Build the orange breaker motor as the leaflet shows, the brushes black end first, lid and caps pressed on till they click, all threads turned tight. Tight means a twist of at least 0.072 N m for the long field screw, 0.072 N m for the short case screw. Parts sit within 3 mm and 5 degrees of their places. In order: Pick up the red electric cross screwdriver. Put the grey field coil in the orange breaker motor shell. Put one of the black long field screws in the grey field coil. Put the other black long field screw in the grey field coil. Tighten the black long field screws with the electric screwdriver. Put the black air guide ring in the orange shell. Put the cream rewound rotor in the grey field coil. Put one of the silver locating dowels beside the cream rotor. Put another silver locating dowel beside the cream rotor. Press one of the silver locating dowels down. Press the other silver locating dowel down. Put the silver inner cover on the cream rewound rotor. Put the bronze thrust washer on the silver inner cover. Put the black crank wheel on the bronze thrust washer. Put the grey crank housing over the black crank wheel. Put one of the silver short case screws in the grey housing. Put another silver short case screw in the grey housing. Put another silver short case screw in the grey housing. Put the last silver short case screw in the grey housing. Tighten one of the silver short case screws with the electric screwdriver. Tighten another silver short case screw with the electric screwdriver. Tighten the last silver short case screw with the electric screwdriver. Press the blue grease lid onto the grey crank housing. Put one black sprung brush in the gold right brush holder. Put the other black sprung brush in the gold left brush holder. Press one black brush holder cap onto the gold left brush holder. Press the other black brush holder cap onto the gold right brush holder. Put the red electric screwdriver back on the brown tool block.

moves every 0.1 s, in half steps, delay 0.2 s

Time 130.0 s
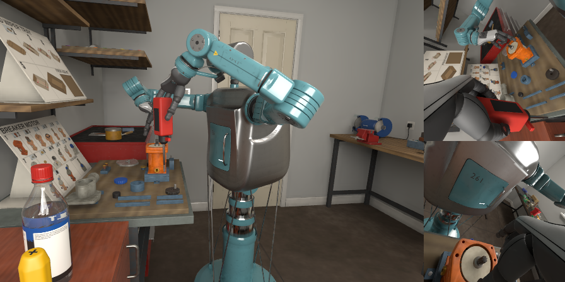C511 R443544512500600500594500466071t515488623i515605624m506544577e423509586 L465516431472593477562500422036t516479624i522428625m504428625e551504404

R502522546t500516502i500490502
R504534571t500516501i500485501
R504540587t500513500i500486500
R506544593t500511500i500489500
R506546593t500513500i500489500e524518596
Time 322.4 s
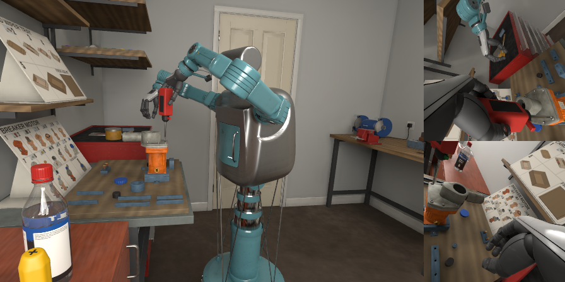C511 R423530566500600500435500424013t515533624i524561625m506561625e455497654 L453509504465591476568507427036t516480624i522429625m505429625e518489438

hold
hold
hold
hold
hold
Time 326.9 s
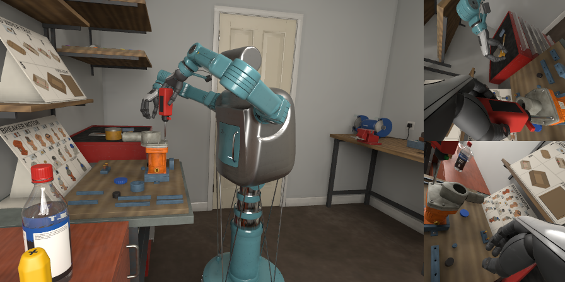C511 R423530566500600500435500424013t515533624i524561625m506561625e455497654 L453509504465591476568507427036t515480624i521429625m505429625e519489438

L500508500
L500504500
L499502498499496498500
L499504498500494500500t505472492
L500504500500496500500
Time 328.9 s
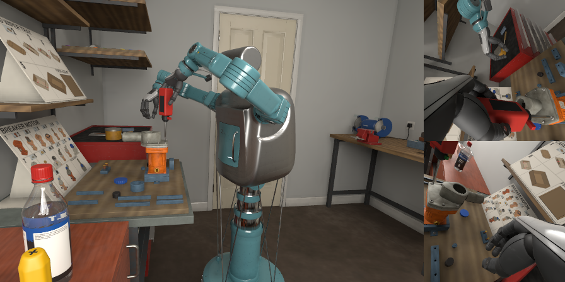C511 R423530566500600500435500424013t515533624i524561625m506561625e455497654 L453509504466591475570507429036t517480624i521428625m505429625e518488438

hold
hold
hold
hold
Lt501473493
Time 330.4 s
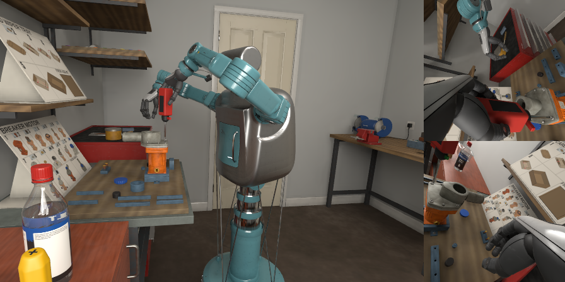C511 R423530566500600500435500424013t515533624i524561625m506561625e455497654 L453509504466591475570507429036t515480624i521428625m504429625e518488438

hold
hold
hold
hold
hold
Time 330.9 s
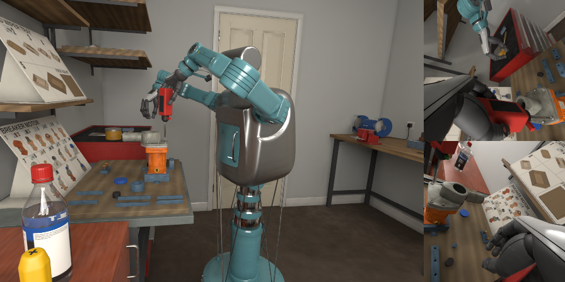C511 R423530566500600500435500424013t515533624i524561625m506561625e455497654 L453509504466591475570507429036t515480624i521428625m504429625e518488438

hold
hold
hold
hold
hold
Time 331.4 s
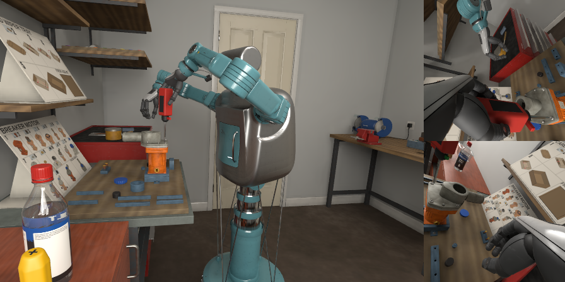C511 R423530566500600500435500424013t515533624i524561625m506561625e455497654 L453509504466591475570507429036t515480624i521428625m504429625e518488438

hold
hold
hold
hold
hold
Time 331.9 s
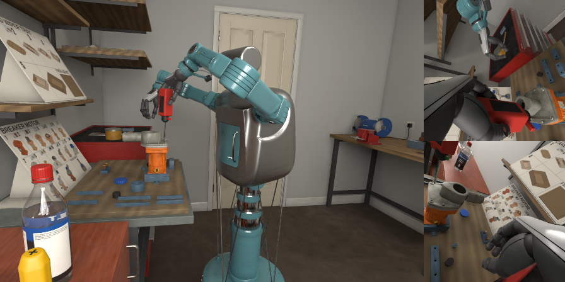C511 R423530566500600500435500424013t515533624i524561625m506561625e455497654 L453510504467591475570506429036t515480624i521428625m504429625e518488438

L501490502
L501482502
L506482501
L507488500
L507492500
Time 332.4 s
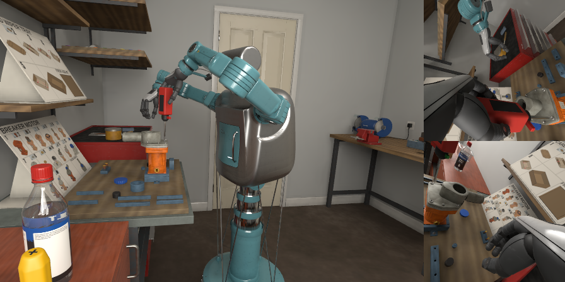C511 R423530566500600500435500424013t515533624i524561625m506561625e455497654 L454507505467591475570506429036t515480624i521428625m504429625e518487438

L503496501
hold
hold
hold
L501506502
L501514502
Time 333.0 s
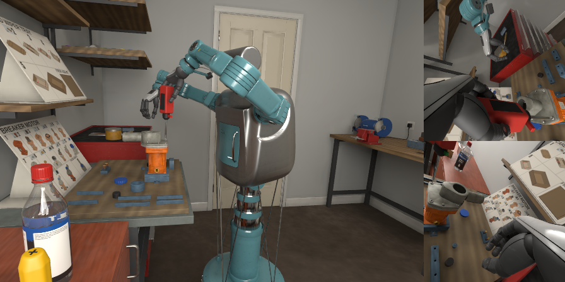C511 R423530566500600500435500424013t515533624i524561625m506561625e455497654 L454507504467591475570506429036t515480624i521428625m504429625e519487438

L501518502
L502514499
L502508499
hold
hold
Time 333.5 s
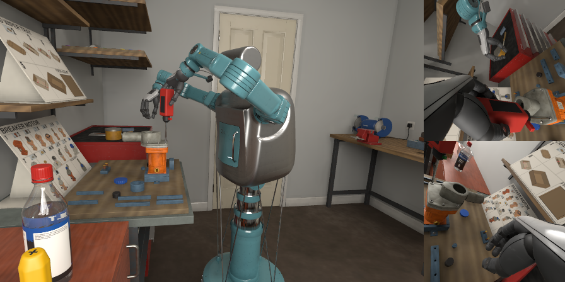C511 R423530566500600500435500424013t515533624i524561625m506561625e455497654 L455509505466591475570507429036t515480624i521428625m504429625e519488438

hold
L500508500
L500510500
L500510500
L500510500
L500512500
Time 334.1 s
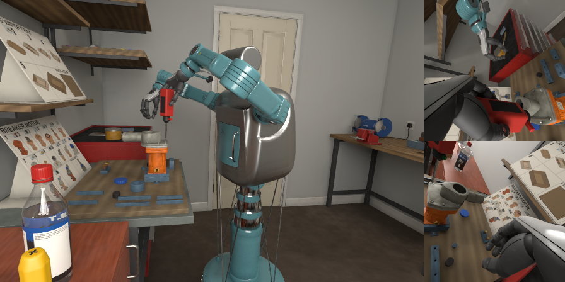C511 R423530566500600500435500424013t515533624i524561625m506561625e455497654 L455510505466591475570507429036t515480624i521428625m504429625e519489438

hold
hold
hold
hold
hold
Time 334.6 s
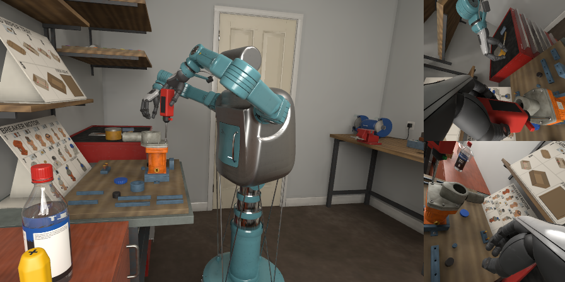C511 R423530566500600500435500424013t515533624i524561625m506561625e455497654 L455510505466591475571507430036t516480624i520428625m503429625e519489438

Lt498474493m501505499
hold
Lt493474493i501521494
L498512504
hold
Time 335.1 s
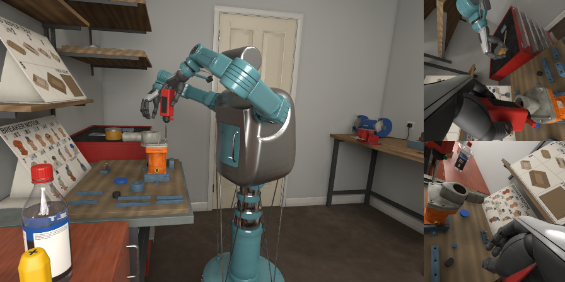C511 R423530566500600500435500424013t515533624i524561625m506561625e455497654 L455510504467591474572507431036t521479624i519426626m504430625e518488438

L499512503t492475493m501505499
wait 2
L498504501t491475493
L498500501499502498500
L498498504500490500500
L499498506501476502500t490475493
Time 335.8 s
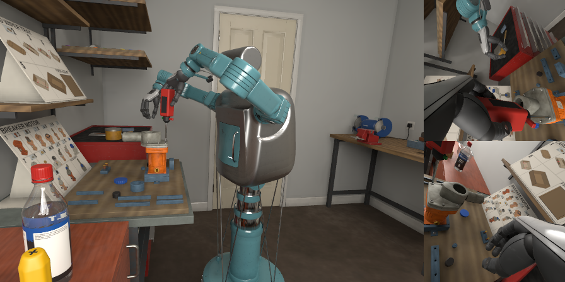C511 R423530566500600500435500424013t515533624i524561625m506561625e455497654 L455509504468591474572506431036t520479624i519426626m504429626e518488438

L499500506501470502500
L498498504500470500500
L498498501500482500500
hold
Lt499474493i500518496m501507498
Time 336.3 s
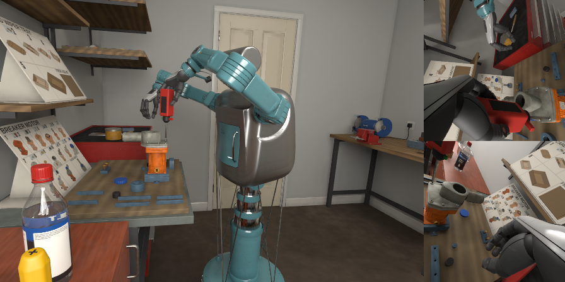C511 R423530566500600500435500424013t515533624i524561625m506561625e455497654 L454510505474591468586506450037t513480624i521428625m504428626e515483443

hold
hold
L501500502499494498500
L501500502499490498500
L501500502499492498500t500474493i500518495
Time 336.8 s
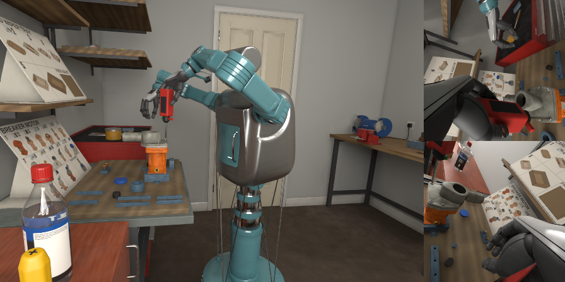C511 R423530566500600500435500424013t515533624i524561625m506561625e455497654 L454510505474591468587507451036t512480624i521428626m505428626e515483443

hold
hold
L502484499t502473493m499507498
L497468499
L469466496498500497500
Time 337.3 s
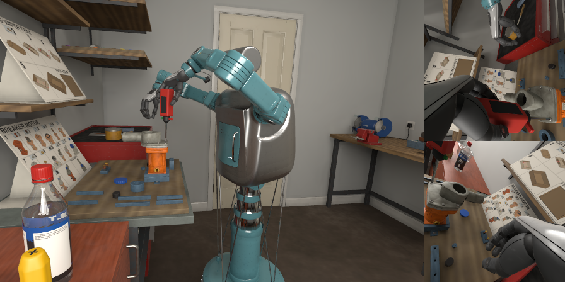C511 R423530566500600500435500424013t515533624i524561625m506561625e455497654 L454510505476591466589507455036t512480624i522429625m506428626e515482444

L438480491499498494500t505473493
L424488488501498494500
L429492488501498494500e475500527
L449502489e483502518
L469512496t506473493i498517495e487506510
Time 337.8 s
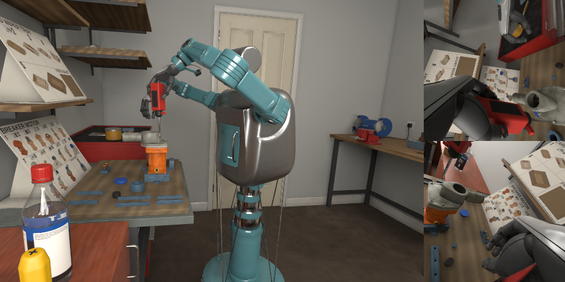C511 R423530566500600500435500424013t515533624i524561625m506561625e455497654 L442504503480592466590503456036t511480624i523429625m505428626e509481450

L485512498
hold
L500498500
L503498501500498500500
hold
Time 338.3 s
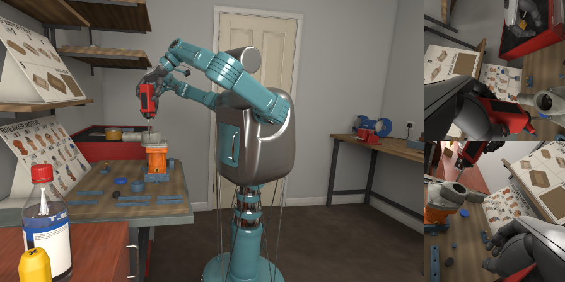C511 R423530566500600500435500424013t515533624i524561625m506561625e455497654 L436506502481592466590502457037t514480624i521429625m505428626e508482451

hold
L493498504
L485498507t505473492i499518495
hold
hold
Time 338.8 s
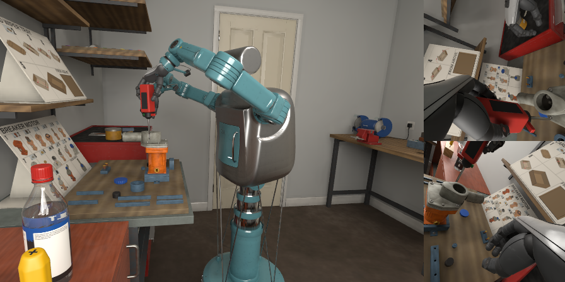C511 R423530566500600500435500424013t515533624i524561625m506561625e455497654 L435506502482592466590502457037t514480624i521429625m505428626e507482453

L500498500
hold
hold
L500498500
L502498499
L502498496
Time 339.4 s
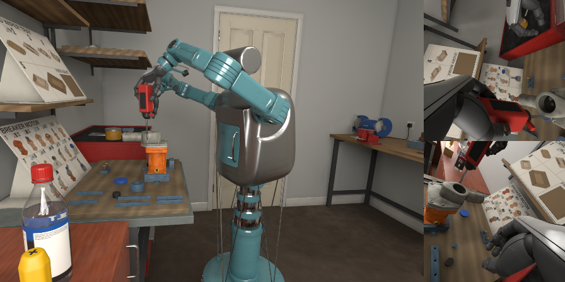C511 R423530566500600500435500424013t515533624i524561625m506561625e455497654 L434506503482592466590502457036t516480624i521428625m505429626e506482453

hold
hold
hold
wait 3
L503500498
L505502497
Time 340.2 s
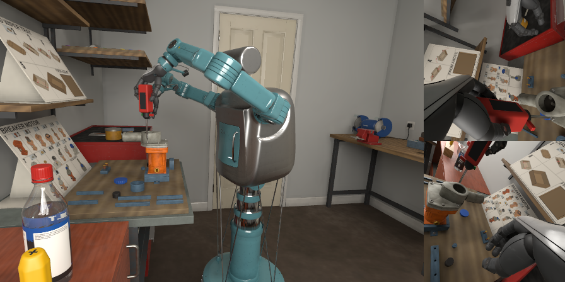C511 R423530566500600500435500424013t515533624i524561625m506561625e455497654 L434506502482592466590502457036t516480624i521428625m505429626e507482452

L503504498
L502508499
L500510500t501473493
L500508500
L500504500
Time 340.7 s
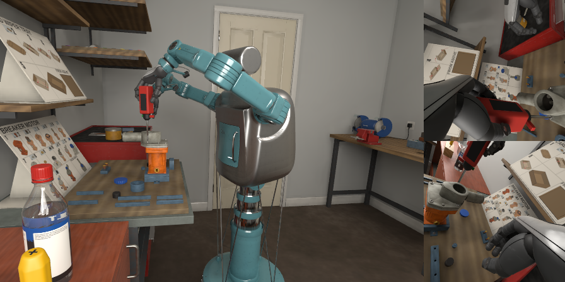C511 R423530566500600500435500424013t515533624i524561625m506561625e455497654 L434508502481592466590502457036t516480624i521428625m505429626e507483451

hold
hold
L502498499
L502494499
L500490500
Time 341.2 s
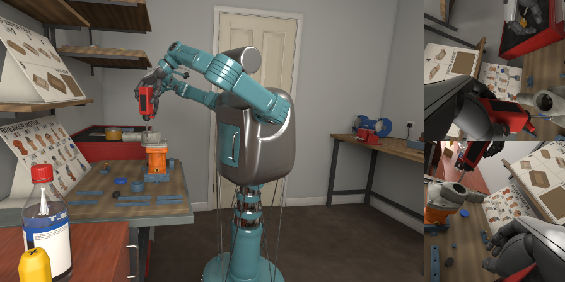C511 R423530566500600500435500424013t515533624i524561625m506561625e455497654 L435508502481592466590502457036t515480624i521428625m505429626e507483451

L500486500
L501486502
L501488502
L500490500
hold
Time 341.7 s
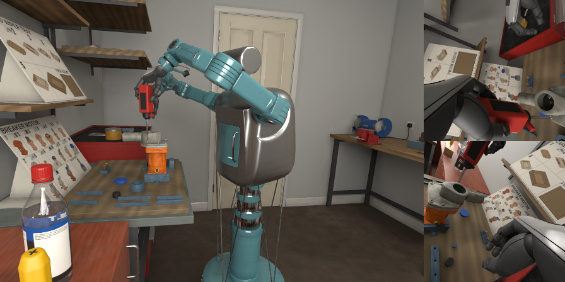C511 R423530566500600500435500424013t515533624i524561625m506561625e455497654 L435506502482592466590502457036t515480625i521428625m505429626e507482452

hold
hold
L501504502
L501508502
L501510502
L500508500
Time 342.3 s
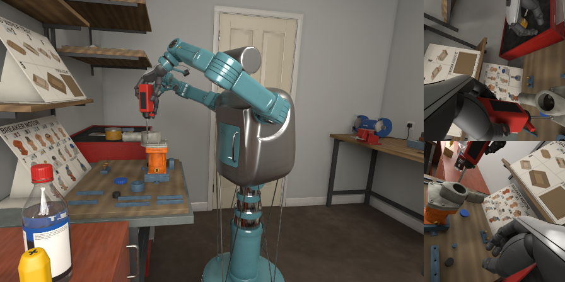C511 R423530566500600500435500424013t515533624i524561625m506561625e455497654 L435506502482592466590502457036t515480625i521428625m505429626e507483452

L500508500t503473492
L500508500
L501506502
hold
hold
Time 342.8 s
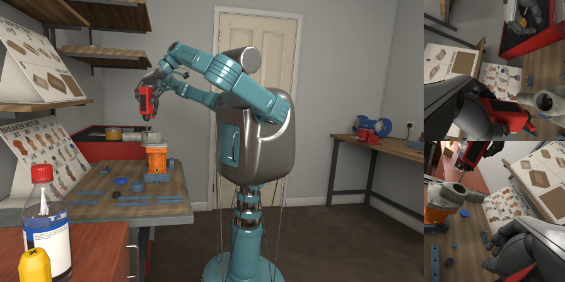C511 R423530566500600500435500424013t515533624i524561625m506561625e455497654 L435508502481592466590503457036t515480624i521428625m505429626e507484451

hold
L499506498
L499508498
hold
L502510499
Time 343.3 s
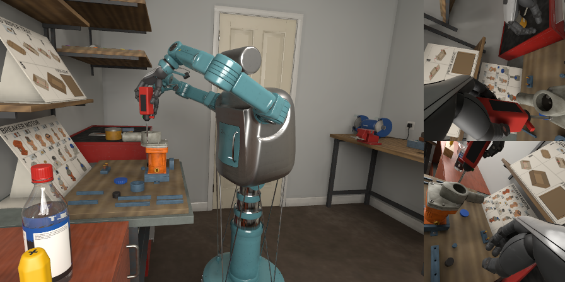C511 R423530566500600500435500424013t515533624i524561625m506561625e455497654 L435508502481592466590503457036t515479624i521428625m505428626e507484451

hold
L499512498
hold
hold
hold
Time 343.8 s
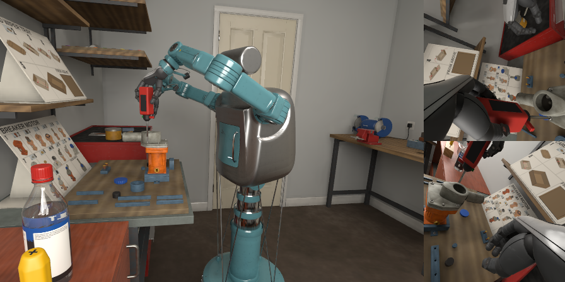C511 R423530566500600500435500424013t515533624i524561625m506561625e455497654 L435509502481592466590503457036t514479624i521428625m505428626e507484451

hold
Lt505474493
hold
hold
L499512498
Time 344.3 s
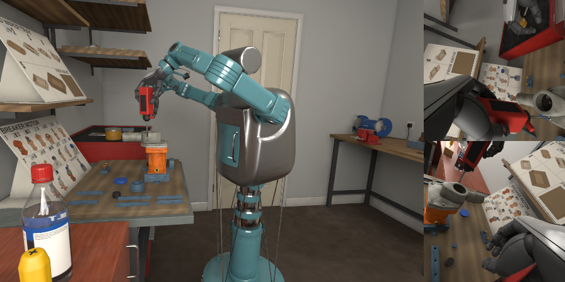C511 R423530566500600500435500424013t515533624i524561625m506561625e455497654 L435509502481592466590503457036t515479624i521428625m505428626e507484451

hold
hold
hold
hold
hold
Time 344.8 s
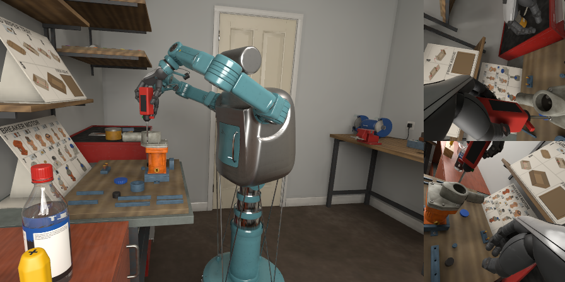C511 R423530566500600500435500424013t515533624i524561625m506561625e455497654 L435509502481592466590503457036t515480624i521428625m505429626e507484451

hold
L501512497
hold
hold
hold
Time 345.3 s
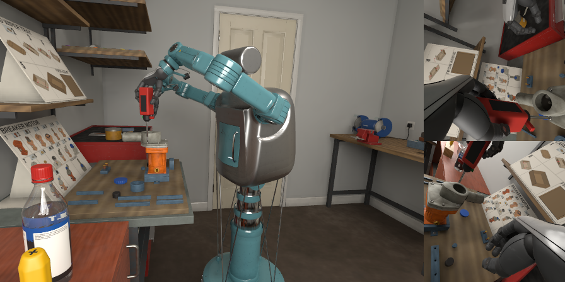C511 R423530566500600500435500424013t515533624i524561625m506561625e455497654 L435509502481592466590503457036t515480624i521428625m505429626e507484451

hold
hold
L499512498
hold
hold
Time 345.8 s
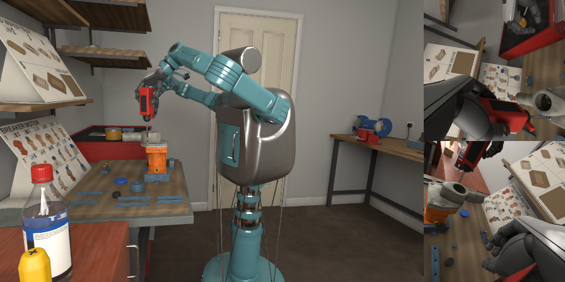C511 R423530566500600500435500424013t515533624i524561625m506561625e455497654 L435509502481592466590503457036t515480624i521428625m505429626e507484451

hold
hold
hold
hold
L499512498
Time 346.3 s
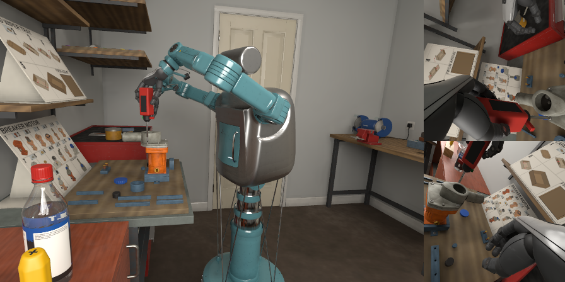C511 R423530566500600500435500424013t515533624i524561625m506561625e455497654 L435509502481592466590503457036t515480624i521428625m505429626e507484451

hold
hold
hold
hold
hold
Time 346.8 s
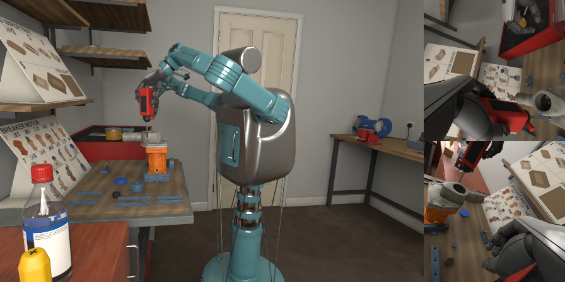C511 R423530566500600500435500424013t515533624i524561625m506561625e455497654 L435509502481592466590503457036t515480624i521428625m505429626e507484451

L499512498
hold
hold
hold
L499512498
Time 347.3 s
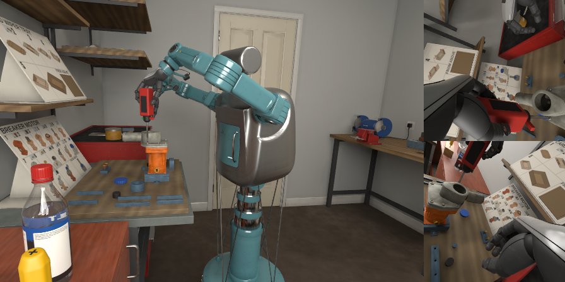C511 R423530566500600500435500424013t515533624i524561625m506561625e455497654 L435510502481592466591503458036t517479624i521428625m504429625e507484451

hold
Lt500474493i501520495m500506498
hold
L497512499t495475493
hold
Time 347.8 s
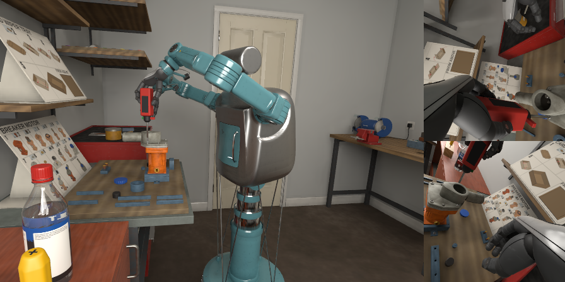C511 R423530566500600500435500424013t515533624i524561625m506561625e455497654 L435509502482592466591503459036t523479624i520426626m504430625e507484451

Lt490475493
L498512501
Lt489475493
hold
L498508501t488475493
L497502499
L496500500501498502500t487475493
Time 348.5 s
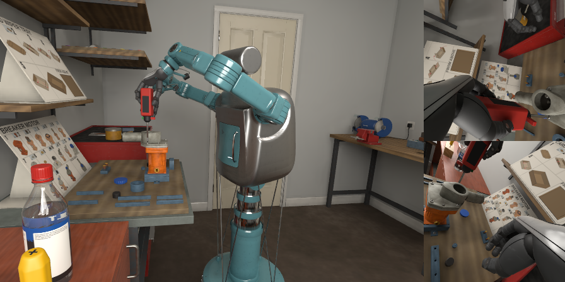C511 R423530566500600500435500424013t515533624i524561625m506561625e455497654 L435509502482592466591502459036t523478624i520426626m504430625e507484451

L496500500501484502500
L496500500498474501500t486475493i501522494
L496500500498470501500
L497498499501470502500
L499498498501470502500i499519495
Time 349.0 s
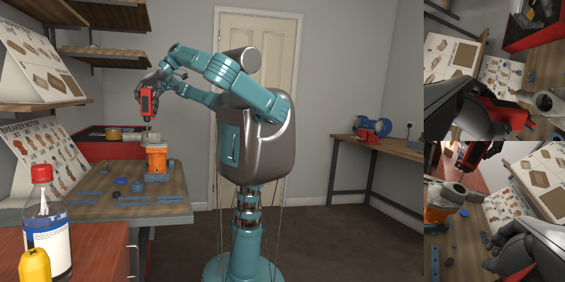C511 R423530566500600500435500424013t515533624i524561625m506561625e455497654 L435509502488592463597502474036t518479624i522427626m504429625e504482456

L500498500500476500500
Lt497474492i499517495m500507498
L503496501499498498500
Lt501474492m500508498
hold
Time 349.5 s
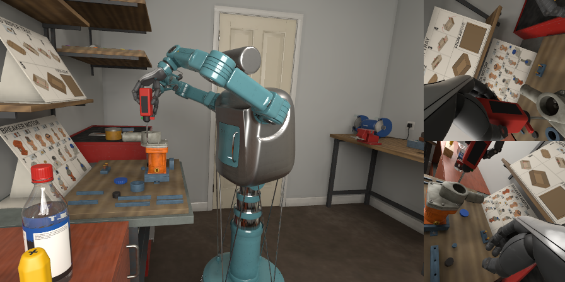C511 R423530566500600500435500424013t515533624i524561625m506561625e455497654 L434510502495592462600504495036t511480624i523429625m505428625e503480460

L501498502499498498500
L501498502499494498500t501474493
L501500502499492498500
Lt502473493
hold
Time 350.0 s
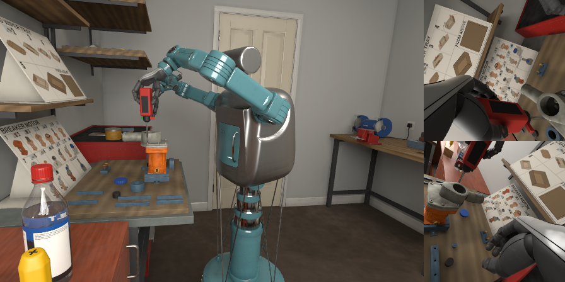C511 R423530566500600500435500424013t515533624i524561625m506561625e455497654 L434510502496592462600504498036t511480624i523429625m505428625e502480461

L502498499t503473493i498516496
hold
L502490499t504473492
L501476502
L507476493501512497500
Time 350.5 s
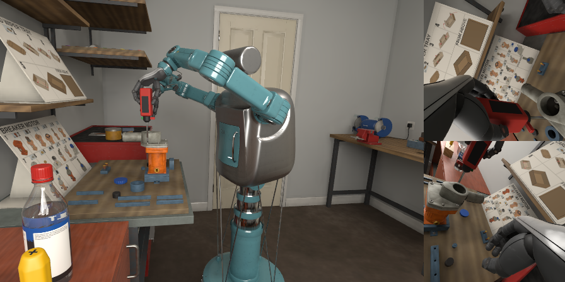C511 R423530566500600500435500424013t515533624i524561625m506561625e455497654 L434509501496592461600504499037t512480624i522429625m505428625e502479461

L518492475499532498500e530508449
L524508459500546500500e543524422
L527514455500552500500t505474493i499518495e547536417
L526512458498552501500e547542424
L525512461498552501500e551542431
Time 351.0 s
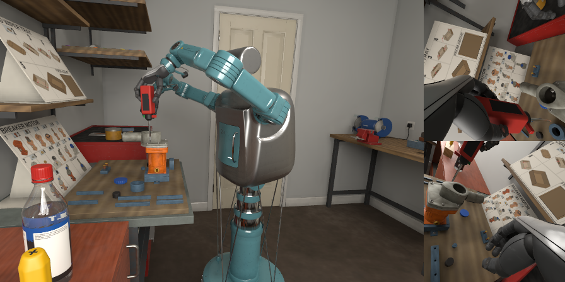C511 R423530566500600500435500424013t515533624i524561625m506561625e455497654 L438508495485592464595503469036t513479624i522428625m505428626e510483448

L526512458500552500500
L525512456500552500500
L526512458500552500500
L526512458498552501500
L525512456498552501500
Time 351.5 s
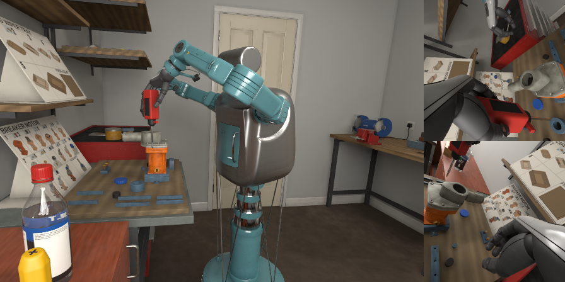C511 R423530566500600500435500424013t515533624i524561625m506561625e455497654 L445512484469592475570504428037t514480624i522428625m505428626e523495432

L525512456497552499500t505473492
L523512458497550499500
L522512460500548500500
L517508471500538500500
L508502486
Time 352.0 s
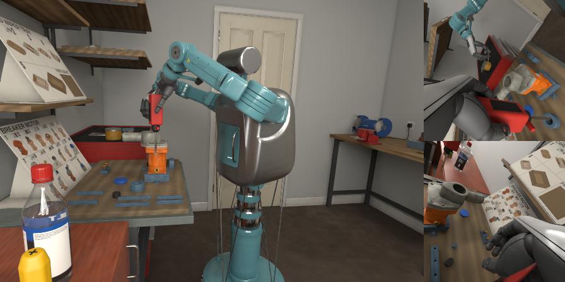C511 R423530566500600500435500424013t515533624i524561625m506561625e455497654 L451515473460591491530504405036t516480624i522428625m505429626e530505427

hold
hold
L500498500
B502501505
B509504518
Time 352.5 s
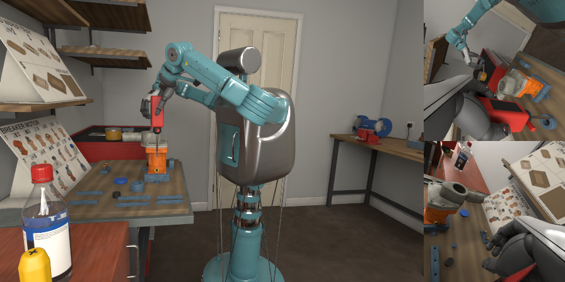C511 R423530566500600500435500424013t515533624i524561625m506561625e455497654 L452516472460591494522504403036t516480624i522428625m505429626e530506426

B518509535
B525513550
B528515558
B528515559
B525513552
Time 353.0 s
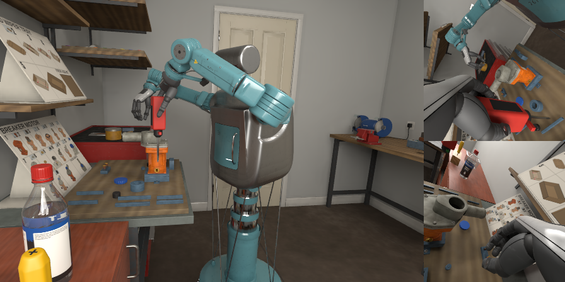C511 R416531538500600500447500415013t515533624i524561625m506561625e435497630 L458516448461591488536503407036t516480624i522428625m505429626e543506416

B520510540
B511506523
hold
hold
hold
